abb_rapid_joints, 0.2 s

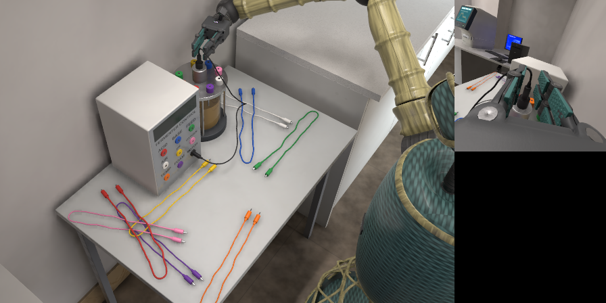R joints 139 44 13 82 47 -83 63, 806 -347 323, 7 100 1, 100 -7 1, 26. Torso joints 459. Base. Camera 357 805 1283, 19 -62 -76, -95 -31 2
MoveAbsJ [139.1,44.1,12.8,81.6,46.7,-83.3,63.2], vmax, fine, tool0;
g_MoveTo 26.0;
Set_torso [459.3];
Set_base [0.0,0.0,0.0];

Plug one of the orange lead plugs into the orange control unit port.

MoveAbsJ [139.0,45.3,12.0,79.2,45.6,-85.8,64.4], vmax, fine, tool0;
